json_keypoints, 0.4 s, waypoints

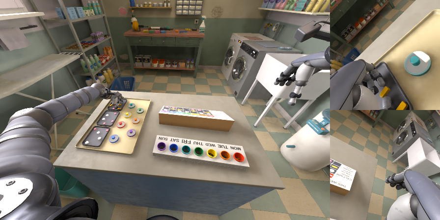R 567 -222 339, 0 0 -100, 100 0 0, 96, tips 15 -12 123, 21 106 124, 4 106 125, -13 107 122, -28 104 102. L 632 550 4, 1 0 -100, -99 -11 0, 10, tips 18 -29 106, 18 -65 108, 7 -43 74, -10 -40 66, -21 -39 60. Base. Head 20 42. Camera 129 28 553, 70 25 -67, 34 -94 0
{"right": {"points": [567.5, -221.8, 459.3, 509.4, -221.8, 339.3, 625.4, -221.8, 339.2], "thumb": [14.9, -12.0, 123.1], "index": [21.1, 105.6, 124.2], "middle": [3.9, 106.3, 125.3], "ring": [-12.5, 106.7, 121.6], "little": [-28.2, 104.3, 102.2]}, "left": {"points": [631.3, 550.1, 123.9, 616.8, 548.1, 3.8, 647.1, 551.4, 3.9], "thumb": [17.6, -28.7, 106.2], "index": [17.8, -64.9, 107.7], "middle": [6.6, -43.4, 74.3], "ring": [-9.6, -40.0, 65.7], "little": [-21.5, -39.3, 59.8]}, "base": [0.0, 0.0, 0.000], "head": [0.347, 0.736]}

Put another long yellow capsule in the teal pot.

{"right": {"points": [567.7, -221.7, 459.2, 509.6, -221.7, 339.3, 625.6, -221.7, 339.2]}, "left": {"points": [631.2, 550.3, 123.2, 620.6, 548.9, 3.2, 642.7, 551.2, 3.2], "thumb": [17.6, -33.7, 106.2], "index": [18.8, -57.1, 107.6], "middle": [6.6, -43.5, 74.4], "little": [-21.3, -39.3, 60.0]}, "base": [0.1, 0.0, 0.000]}
